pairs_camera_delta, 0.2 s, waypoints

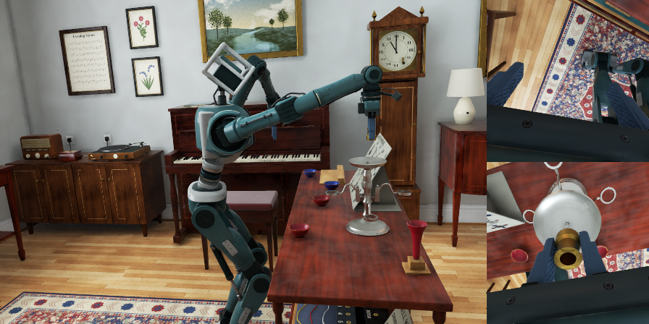R 450 -96 1448, 6 98 21, -22 22 -95, 31. L 172 -145 2288, 6 98 20, -1 20 -98, 110. Base. Camera 592, -6 -98 -21

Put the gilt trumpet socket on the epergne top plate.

R: position x=+2 y=+17 z=+4 grip=-29 | base forward=+0 left=+0 turn_left=+0.0
